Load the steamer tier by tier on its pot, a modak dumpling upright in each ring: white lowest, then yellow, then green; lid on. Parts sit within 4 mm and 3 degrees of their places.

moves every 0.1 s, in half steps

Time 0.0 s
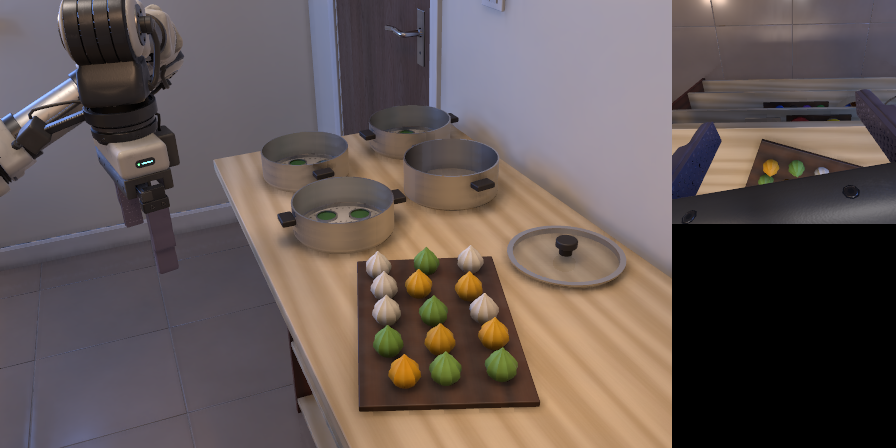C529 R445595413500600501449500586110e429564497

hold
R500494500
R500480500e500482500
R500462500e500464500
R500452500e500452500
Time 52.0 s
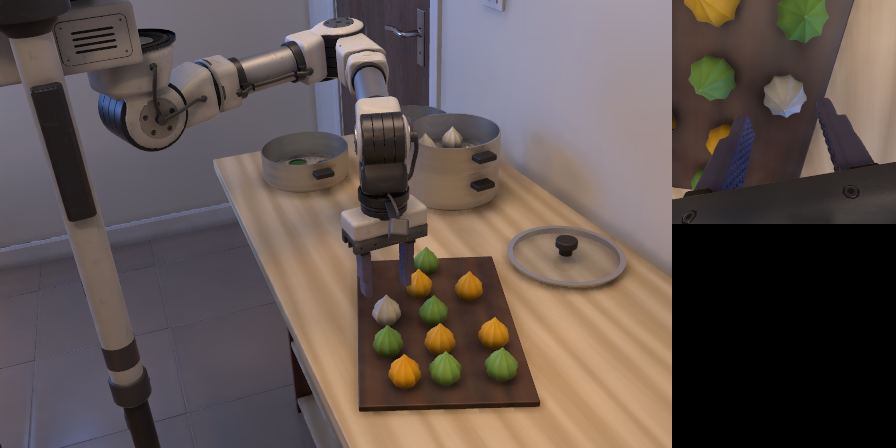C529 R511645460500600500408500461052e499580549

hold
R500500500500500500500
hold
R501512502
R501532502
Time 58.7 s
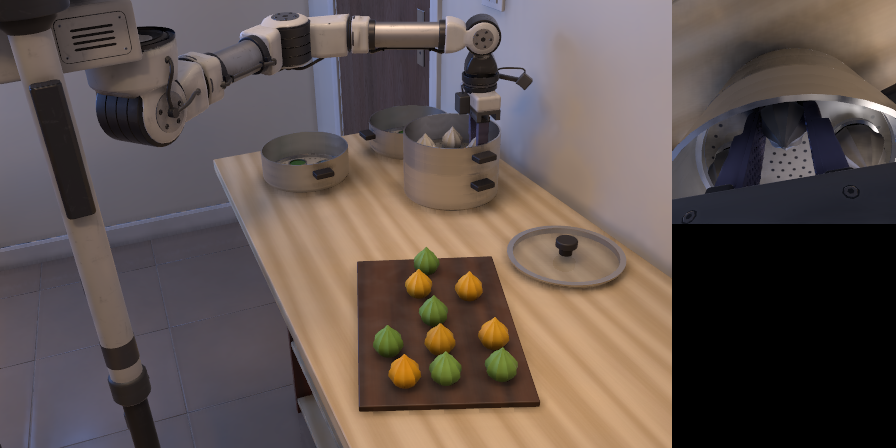C529 R565642572500600500514500401036e474581574

hold
hold
hold
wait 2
R500474500
R500446500500500500484
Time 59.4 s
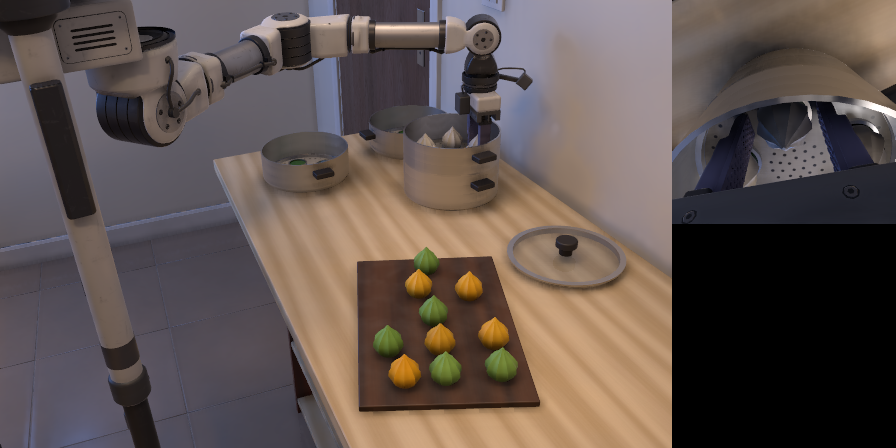C529 R565642572500600500514500401052e474581574

R497416503502496499500
R491408511500492500500
R472426539500482500500
R453460566498472501500
R436486589500464500500e443500533
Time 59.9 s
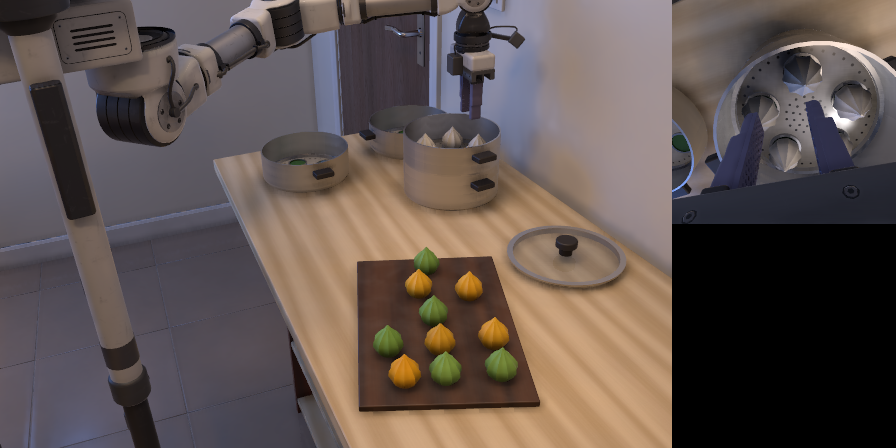C529 R559624579500600500525500403036e469572576

R432496595500462500500
R429502600500462500500
R429502600500462500500
R429508600500462500500
R429516598500462500500
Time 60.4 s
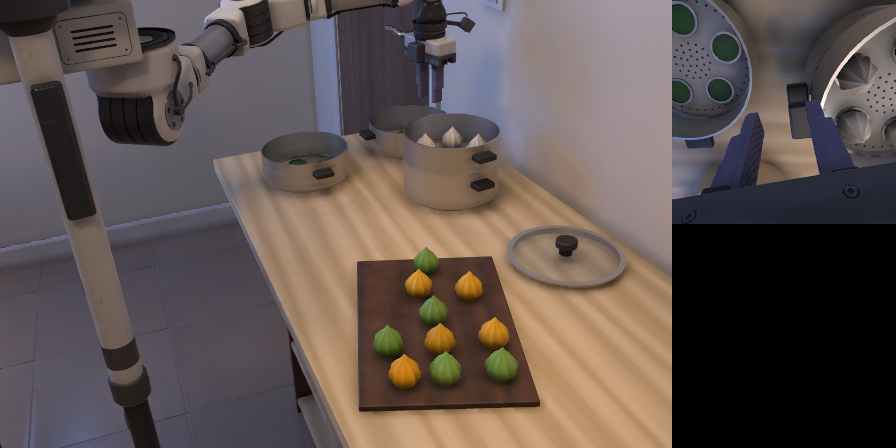C529 R542624603500600500555500417036e454572583

R430528597500462500500
R432538595501462502500
R433544592501462502500
R435544592500462500500
R433544592500462500500
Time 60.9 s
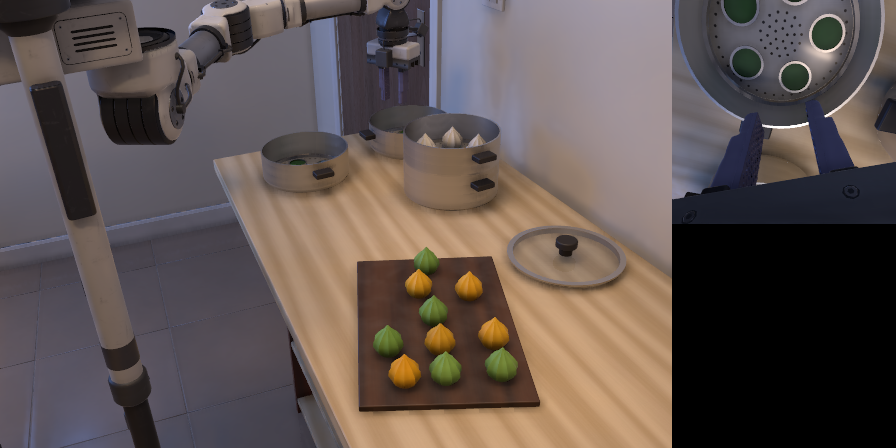C529 R525633627500600500580500440036e445577587

R436546589500464500500
R450546571502468499500
R466542547502476499500
R483526522
R494508508500496500500
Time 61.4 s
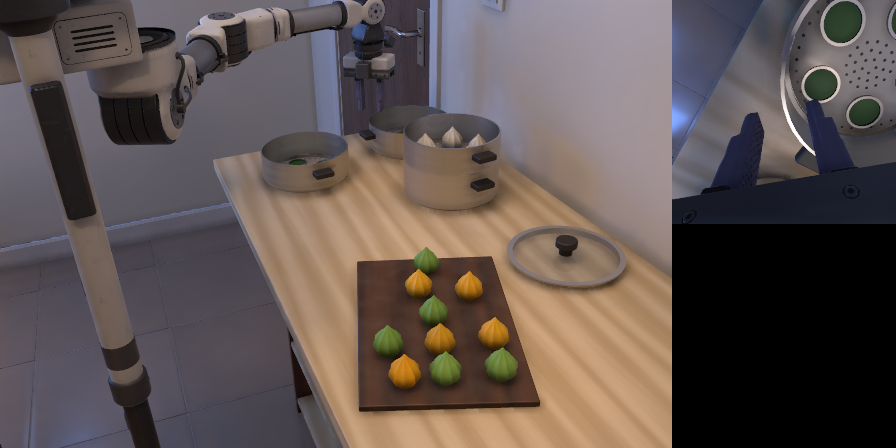C529 R514643642500600500592500460036e442582588

hold
R502500499
hold
hold
R501522498
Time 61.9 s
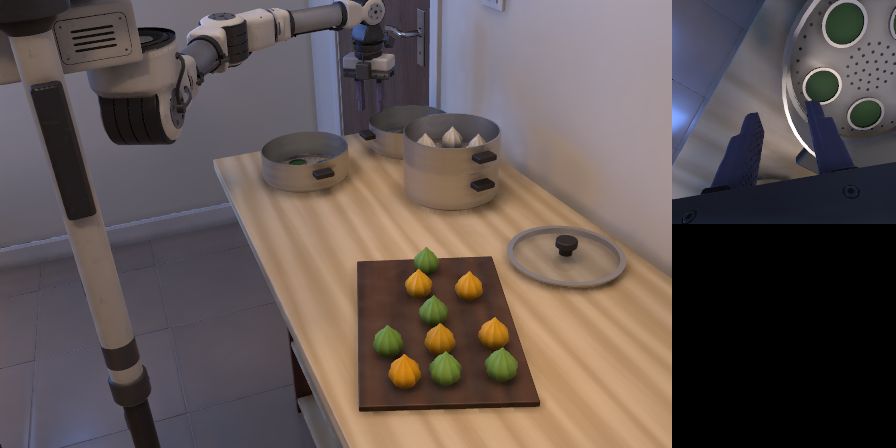C529 R514643643500600500592500460036e443582587

R503544497
R503558497
R502552499500500500482
R500538500
R500524500
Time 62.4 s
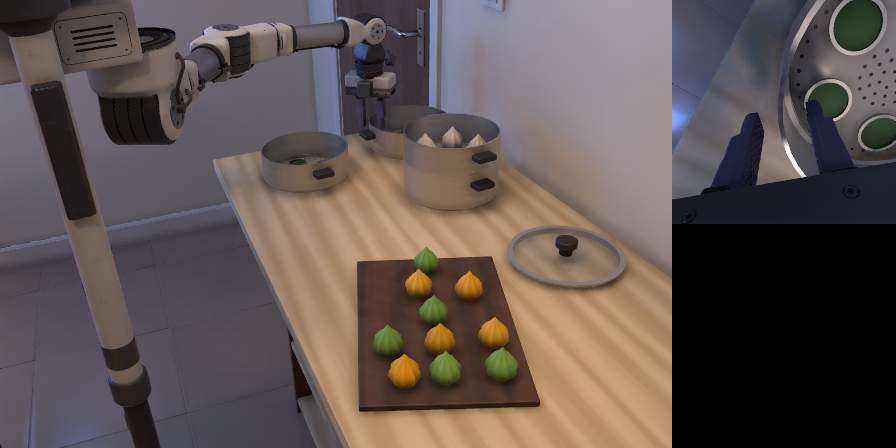C529 R515654642500600499592500460036e443588587

R500512500
hold
R500500500
R500498500500500500482
hold
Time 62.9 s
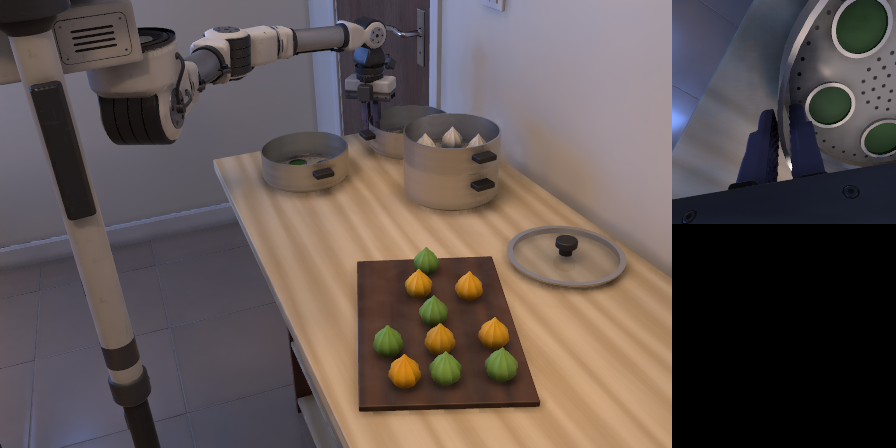C529 R515656642500600500592500460004e443589587

R500500500
hold
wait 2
R502476499
R502450499
R505414496499504498500
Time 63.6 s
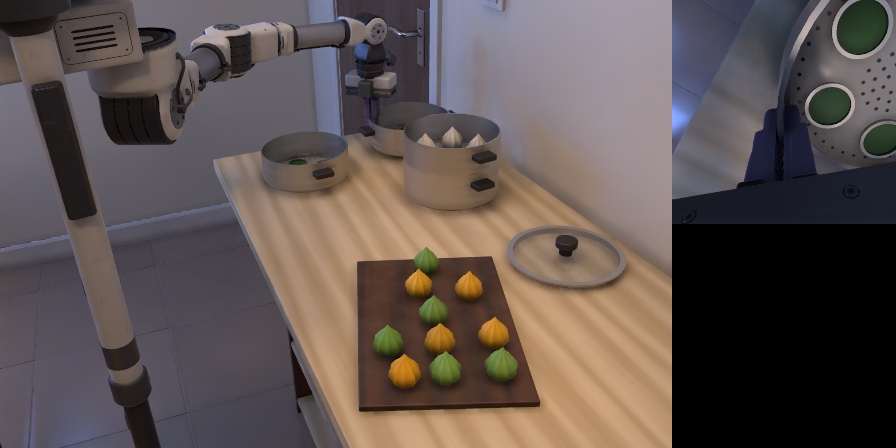C529 R515652642499600500592501460003e444586587

R506390492499506498500
R509378489499508498500
R511380486499510498500
R517388480499516498500
R524400474499522498500
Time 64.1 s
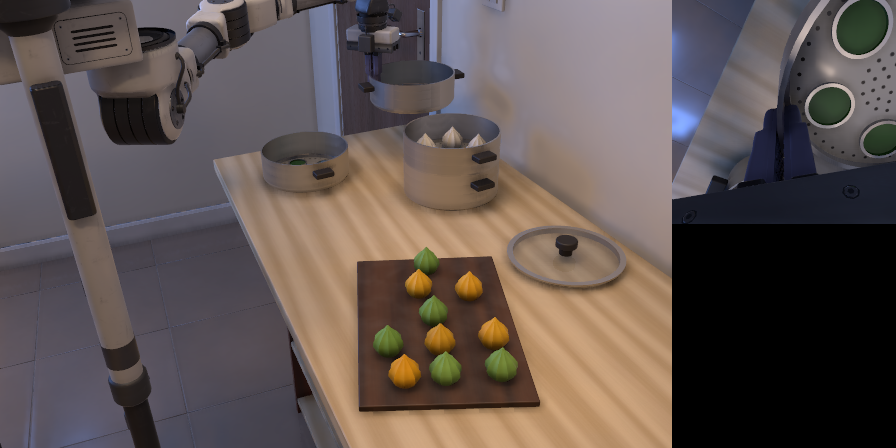C529 R517627640499600500589501454003e444573586

R532430466499530498500
R538464458500536500500
R542488452500538500500
R542496452498540499500
R540498453498540499500
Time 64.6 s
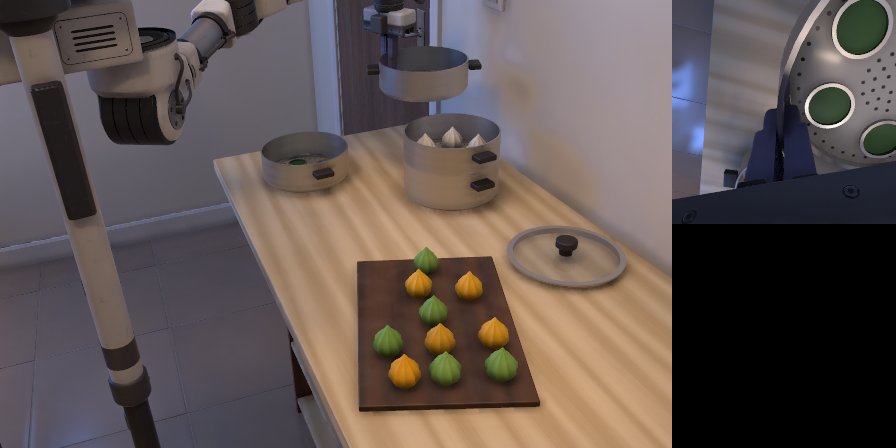C529 R525615630499600501572502431003e449568584

R540498453497540497500
R542498452499538496500
R542498452498540499500
R542498452498540499500
R540498453498540499500
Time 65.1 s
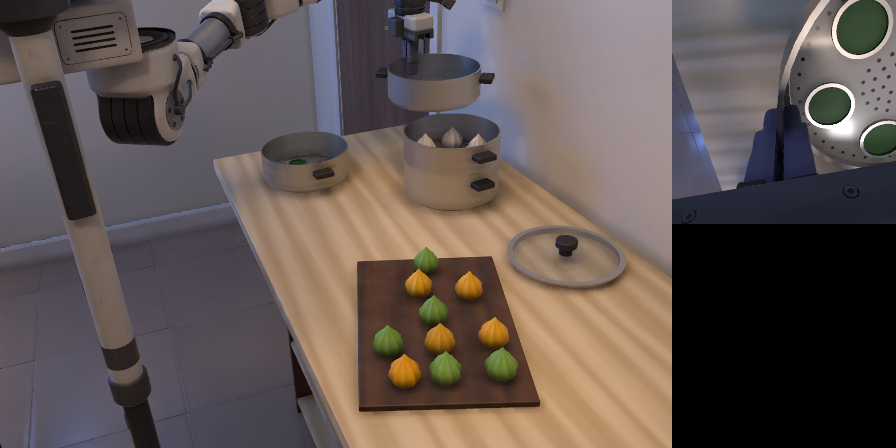C529 R536615619500600500543500410003e454568583

R542498452498538499500
R540498453498540499500
R542498452498540499500
R540498453499540498500
R542498450498538499500
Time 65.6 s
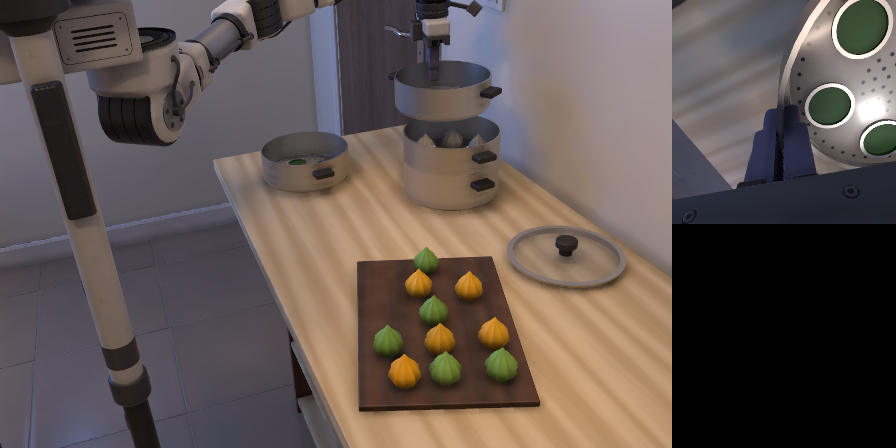C529 R547615606500600500506500400003e461568580

R540498451498538501500
R542498452498540501500
R539502455500538500500
R531512464498532499500
R523522472498522501500
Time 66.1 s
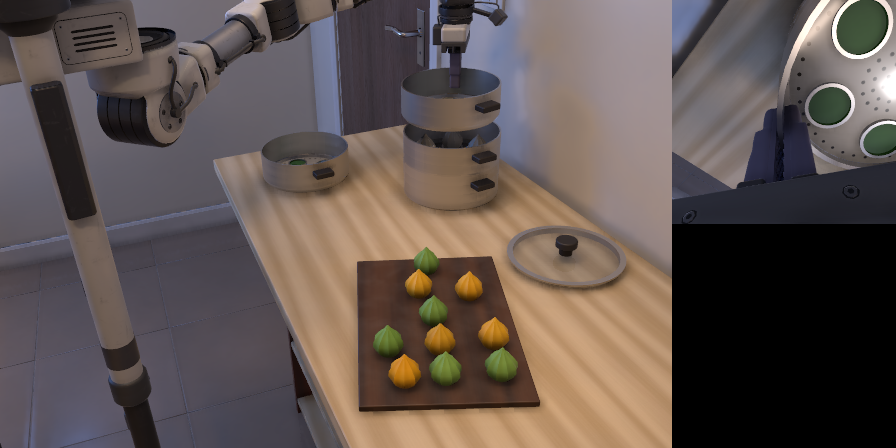C529 R557616594500600500473500404003e469569576

R513516486498512501500
R504506493
hold
hold
hold
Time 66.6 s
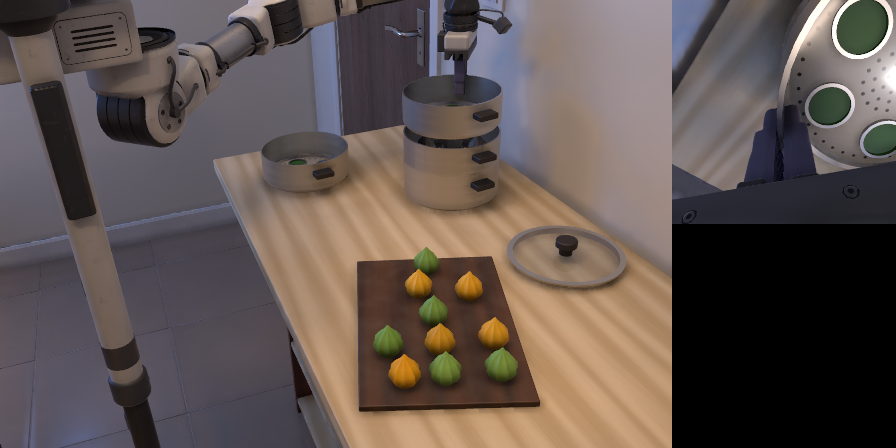C529 R558618592500600500468500405003e470570576

R499510498497500503500
R499522498
R499528498
R500524500
R499514498
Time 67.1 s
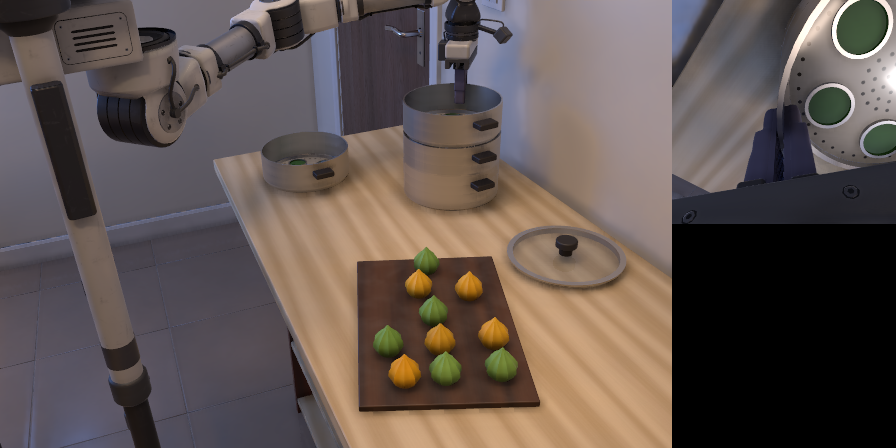C529 R558623592499600500468499405003e470573576

R499508498500500500533
R499504498
hold
hold
R500500500
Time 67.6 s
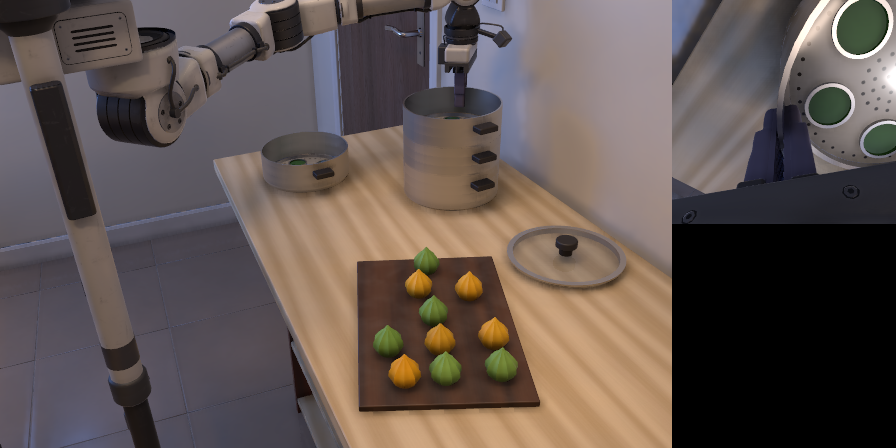C529 R558625592500600500468500405003e470573576

hold
hold
hold
hold
hold
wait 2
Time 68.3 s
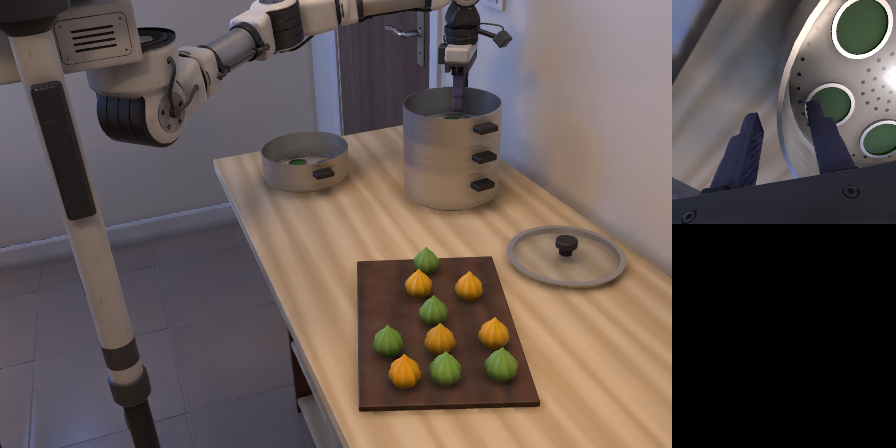C529 R558625592499600500468499405036e470573576

R500474500
R499448498500500500516
R497424488
R492422471500502500500
R482442439
